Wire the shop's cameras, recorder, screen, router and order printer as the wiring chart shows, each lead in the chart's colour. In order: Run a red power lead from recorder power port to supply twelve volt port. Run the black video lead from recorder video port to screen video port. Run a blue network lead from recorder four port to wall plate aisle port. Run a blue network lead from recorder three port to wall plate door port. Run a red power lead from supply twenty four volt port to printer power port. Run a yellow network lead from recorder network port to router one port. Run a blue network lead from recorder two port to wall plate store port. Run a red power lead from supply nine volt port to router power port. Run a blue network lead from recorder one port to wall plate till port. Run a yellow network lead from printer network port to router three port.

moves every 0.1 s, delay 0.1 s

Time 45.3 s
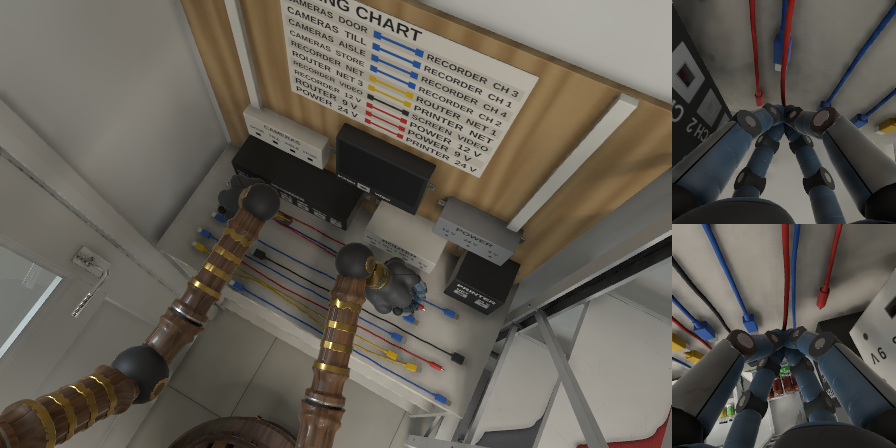C569 R549803316554584492583448520000t500491680i509500680m501510680r492501681e488751219 L434803382462584538533551421000t500509680i508500681m500491681r490500681e406751265

Lt500467475i454500460m500546460r546500460
Li454499459m501547459r547500459
Li453499459
R499497498498500501500 L499497498498500501500
R498493497495500503500 L499493496495500502500
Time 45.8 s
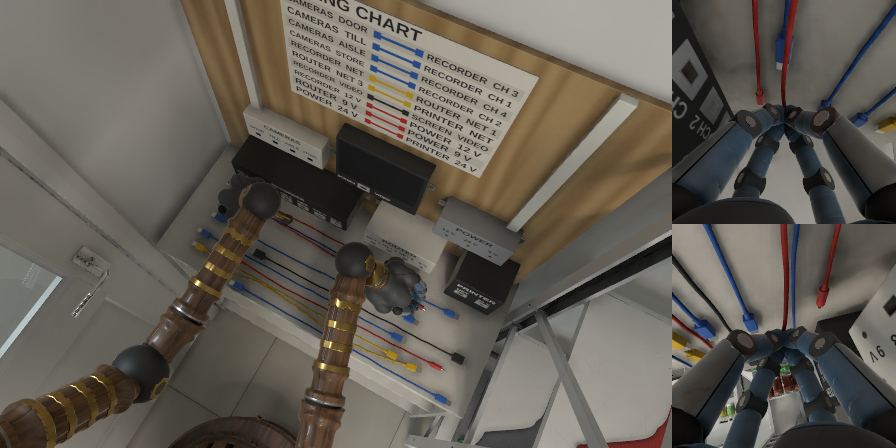C569 R548802316554584492583448520000t500491680i509500680m501510680r492501681e488751219 L434802382462584538533551421000t500509680i508500681m499491681r490500681e407750265

R497489495492500505500 L499489494492501503500
R495486493490499506500 L498485490490501505500
R492479486488497504500 L496479482490503508500
R488473475488494501500 L492473470492507510500
R486470467490490497500 L488470461497511510500
